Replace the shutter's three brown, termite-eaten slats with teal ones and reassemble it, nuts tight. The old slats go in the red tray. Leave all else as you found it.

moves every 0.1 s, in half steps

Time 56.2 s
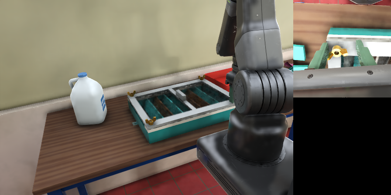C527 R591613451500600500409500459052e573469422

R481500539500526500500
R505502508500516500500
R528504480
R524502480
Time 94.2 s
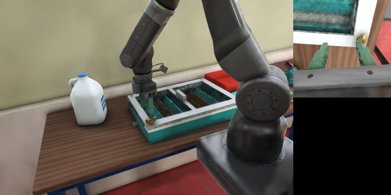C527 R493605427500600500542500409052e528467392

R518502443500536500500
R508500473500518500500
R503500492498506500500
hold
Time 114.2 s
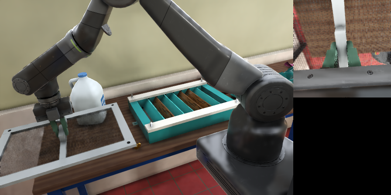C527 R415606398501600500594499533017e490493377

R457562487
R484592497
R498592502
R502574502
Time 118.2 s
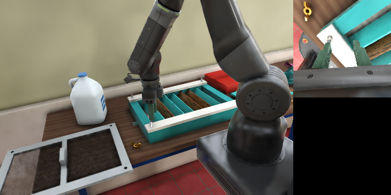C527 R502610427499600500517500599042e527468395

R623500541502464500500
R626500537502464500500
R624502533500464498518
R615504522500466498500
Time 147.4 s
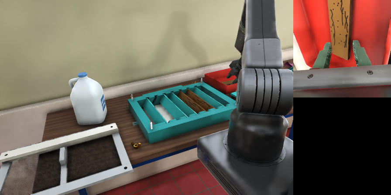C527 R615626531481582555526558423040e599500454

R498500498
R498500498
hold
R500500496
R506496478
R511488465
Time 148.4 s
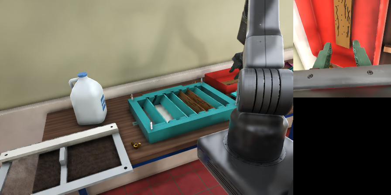C527 R615613526482583553527556422040e598491447

R454448497490500497500
R420478494488500497500
R394496494488500495500
R382500494486500495500
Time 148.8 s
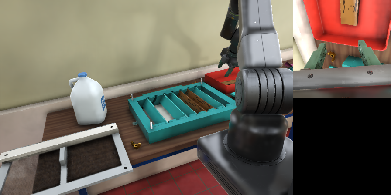C527 R597608525484588545528548417061e585485444

R376502493486498495500
R376502493486498495500
R376502493486500495500
R376502493486500495500
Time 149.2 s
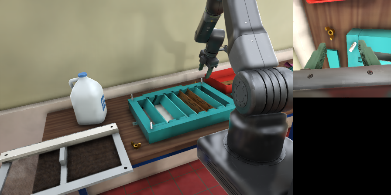C527 R570608524488593535531537412061e568483444

R376502493486500495500
R378500493486500495500
R378502493486500497500
R378502493486500497500
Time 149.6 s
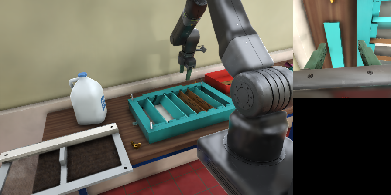C527 R543609522491596525532527409061e552485443

R376502493484500495500
R376500493486500495500
R378502491486500497500
R380502491486500497500
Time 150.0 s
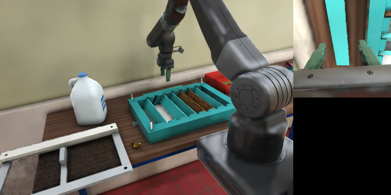C527 R515609521495599514533515407061e537491443

R384506494486498497500
R396514493486498497500
R430540493486500495500
R462566495488500495500
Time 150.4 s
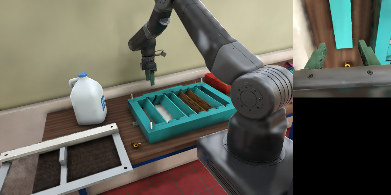C527 R496615520499600504534504406061e524502446

R486568497492500497500
R498552498494500500500
R502528498
hold
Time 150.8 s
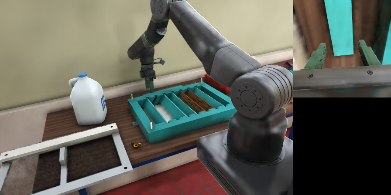C527 R495625520500600500534500406061e521510450

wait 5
R502498500
hold
hold
R502500498
hold
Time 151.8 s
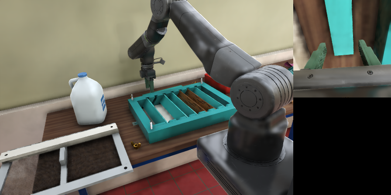C527 R495624520500600500534500406061e521510450

R504510500
R510530501500498500500
R512544501
R508544501
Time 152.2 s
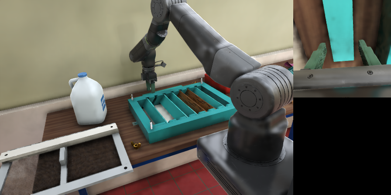C527 R497630520500600500535500406061e521513452

R502530500
R502514498
hold
hold
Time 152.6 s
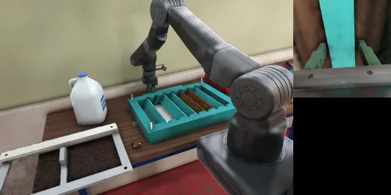C527 R497634520500600500535500406061e520516453

R500500500500500500460
R500500500500500500460
R500500498500500500460
R500498498500500500460
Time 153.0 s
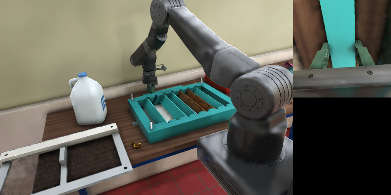C527 R497634520500600500535500406048e520516453

R500498498500500500490
R502498498502500500490
R502500498502500500490
hold
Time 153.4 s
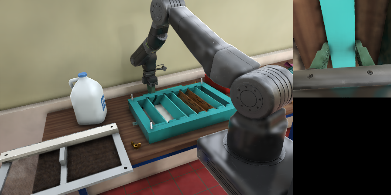C527 R497634520500600500535500406047e520515453

hold
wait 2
R500476500
R500446500
R502414498
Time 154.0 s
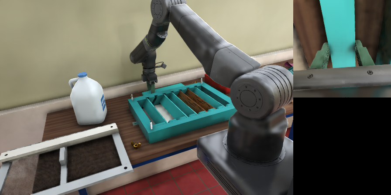C527 R497629520500600500535500406047e521512452

R502398496500498500500
R505404484498490500500
R508426467498482500500
R515458435500464500500
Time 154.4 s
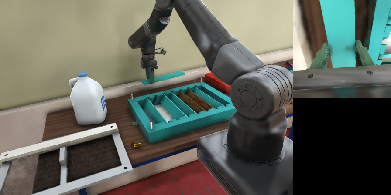C527 R498609517499600500541500409047e525499445

R521482405500446498500
R524496387500438498500
R527500382500436500500
R527500380500434500500
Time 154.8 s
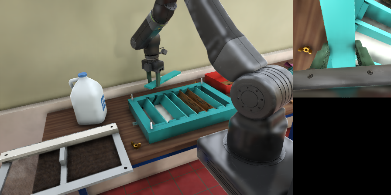C527 R503607494499600500577501436047e528485431

R527498382500432498500
R527500382498432498500
R527500382498434500500
R527500382500434500500
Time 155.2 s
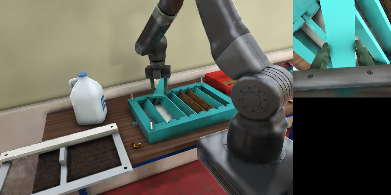C527 R509607468500600500598500482047e531475417

R526500384500434500500
R523508397500442500500
R520520415498452500500
R512538447498470500500
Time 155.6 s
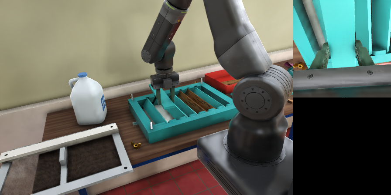C527 R514609445500600500596500527047e533469406

R506550474500486500500
R503544492
R502530498
R500522500
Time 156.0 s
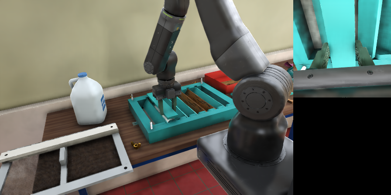C527 R514618442500600500594500533047e527474410

R500520502500500500513
R500512500
R500504500
hold
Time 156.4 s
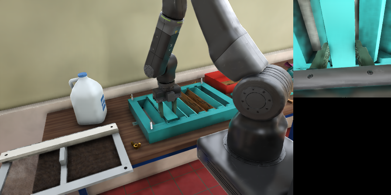C527 R514621442500600500594500533047e525475412

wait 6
R500502500
hold
hold
hold
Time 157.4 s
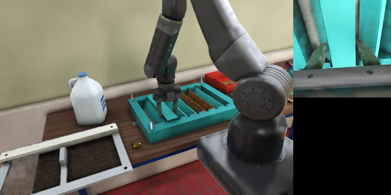C527 R514621442500600500594500533060e524476412

R498502498495500516500
R496502498490500531500
R498502500487500537500
R496502498485500539500
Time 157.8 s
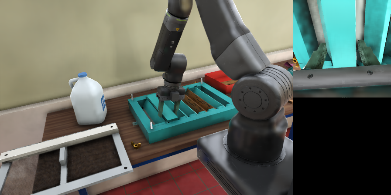C527 R514621442478597492592523532060e530475417

R494500498485500541500
R492498495485500541500
R492498497485500543500
R494498498485500543500
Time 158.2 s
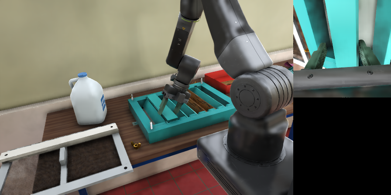C527 R512621441449584482580554527060e541478430

R496498498487500539500
R498494498490498533500
R500486498492498522500
R502478498
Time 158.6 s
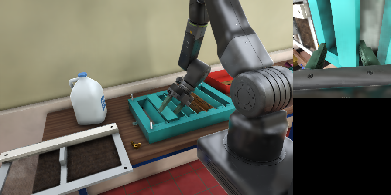C527 R512619441433571477567570524060e548484441

R502476498
R502478498500500500460
R502488498500500500460
R500496500500500500460
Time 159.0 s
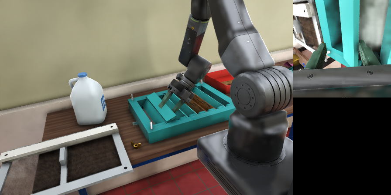C527 R512615441433571477567571523060e550481437

R500500500
R500500500500500500460
R500502498500500500463
hold
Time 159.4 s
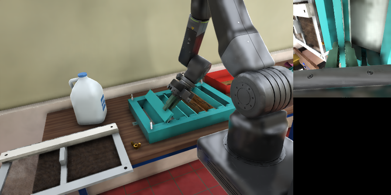C527 R512615441433571477567571523010e550481437

hold
R500500500
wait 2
R514486503504502496500
R529472510509504489500
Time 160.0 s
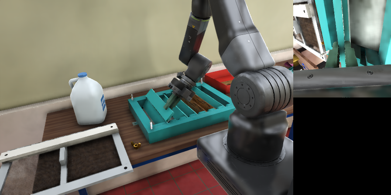C527 R514613442435573479569568524010e551479435

R559474520511504483500
R578486526511504483500
R561500520509502487500
R529510510507500490500
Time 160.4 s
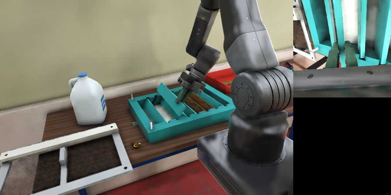C527 R527610447443581485576559527010e557473428

R510510503
hold
R500500500
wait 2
R496506498
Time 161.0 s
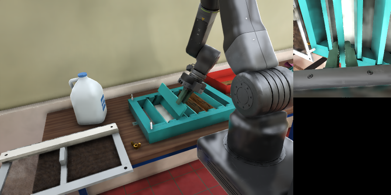C527 R527611447444582486577557527010e557473428

R490512497
R488516497500502500500
R490514495
R495512492
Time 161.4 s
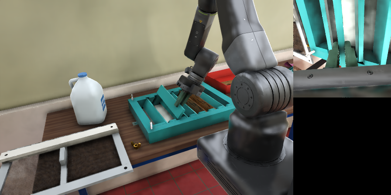C527 R525614446444582486578557526010e555475431

R497508492
R496508496496496500500
R494510498494494498500
R490516499496496498500
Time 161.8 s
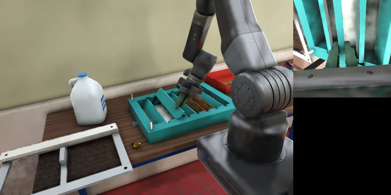C527 R524616445445582483577557527010e553477433

R484522495498498500500
R482524495
R484524497
R486522497
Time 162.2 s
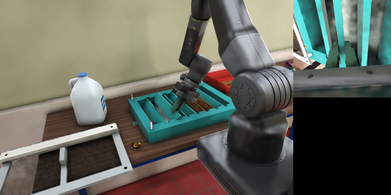C527 R521621444446582481577557527010e549481437

R486520495
R488518495
R490518495
R494510496
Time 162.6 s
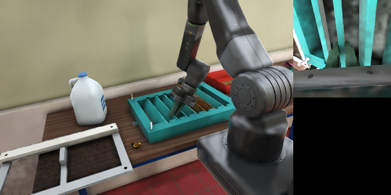C527 R518625444446582481577558527010e546484440

R498504498
hold
hold
R500502500502500498515
hold
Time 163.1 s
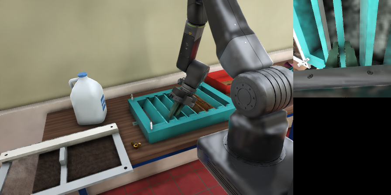C527 R517625443446582481577558527010e546484440

hold
hold
R500502498500500500500
hold
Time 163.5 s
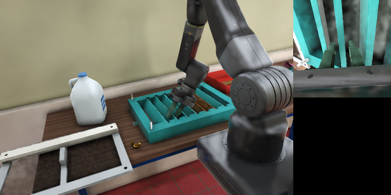C527 R517626443446582481577557527025e546484440

hold
hold
R516478505
R533456510
R561446520
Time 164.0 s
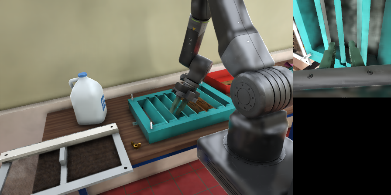C527 R522619445446582481577557527025e550481437

R584448528
R604458535
R614472538
R617478540
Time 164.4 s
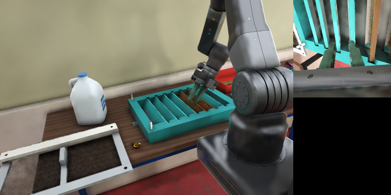C527 R546611453446582481577558527025e566475433

R618478538
R610482536
R596490533
R563518523
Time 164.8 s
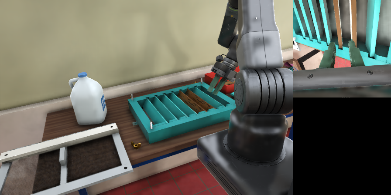C527 R568607461446582481577558527025e580476433

R525546510
R492564497
R473568488
R471554488
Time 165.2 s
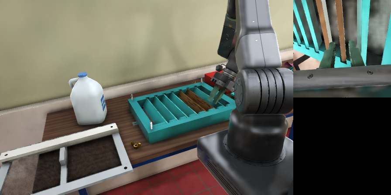C527 R566621460446582481577558527025e582484443

R476536492
R482526493
R486520495500500500475
R492512495
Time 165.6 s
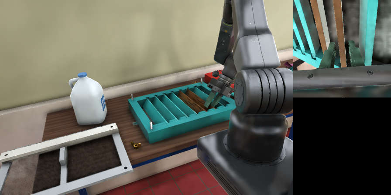C527 R562626459446582481577557527025e580488448

hold
hold
hold
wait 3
R512482505
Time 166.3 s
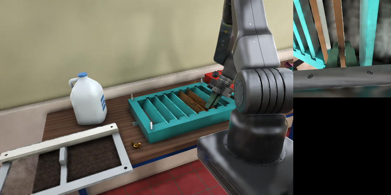C527 R563626459446582481577557527009e579488448

R526462508
R533450510
R533446512
R535438517502506500500
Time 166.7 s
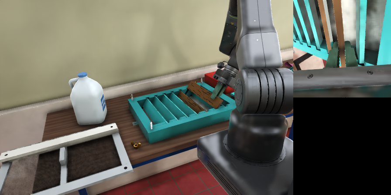C527 R570614461446582481578557526009e582482441

R534432525502516500500
R531438542500530500500
R530452562500544500500
R534474587500554502500
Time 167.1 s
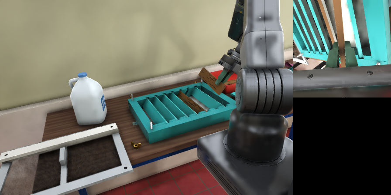C527 R577602473443582497582557505009e586475431

R542492607500558502500
R548502616500558500500
R550504616502560498500
R550504616502560500500
